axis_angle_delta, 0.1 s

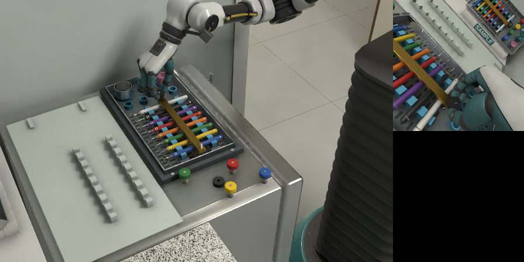R 506 -459 53, 3 1 -100, 100 7 3, 17, tips 15 29 124, 24 61 125, 7 62 126, -10 40 60, -21 40 54. Base. Camera 1115 471 901, -46 -59 -67, -78 63 -1

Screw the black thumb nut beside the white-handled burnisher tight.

position: 0.1 0.0 0.0; rotation: 0.00 0.00 -1.00 24.6; gripper: 0.2; thumb: 0.1 1.4 -0.4; index: -0.1 -0.6 -0.2; middle: -0.1 -1.0 -0.5; ring: 0.0 0.1 -0.2; little: 0.0 0.0 -0.2
base: 0.0 0.0 0.0
